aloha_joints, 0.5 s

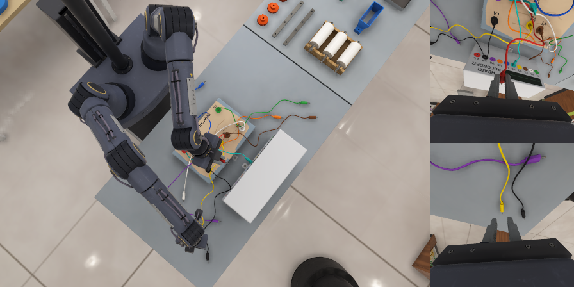R joints -1 61 -24 50 -16 56 59, 678 -379 953, 16 -29 -94, 88 47 1, 22. L joints -41 48 -1 70 -43 64 72, 563 -68 1123, 46 13 -88, -27 96 0, 11. Torso joints 576. Base. Camera 617 -150 2131, -10 11 -99, 78 63 -1
[-0.721, 0.836, -0.010, 1.224, -0.750, 1.124, 1.249, 0.10, -0.010, 1.063, -0.424, 0.864, -0.283, 0.977, 1.024, 0.20, 0.576, 0.000, 0.000, 0.000]

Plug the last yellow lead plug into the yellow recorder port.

[-0.692, 1.104, 0.020, 1.083, -0.787, 0.937, 1.138, 0.00, 0.043, 1.167, -0.435, 0.752, -0.265, 0.983, 1.074, 0.20, 0.576, 0.000, 0.000, 0.000]
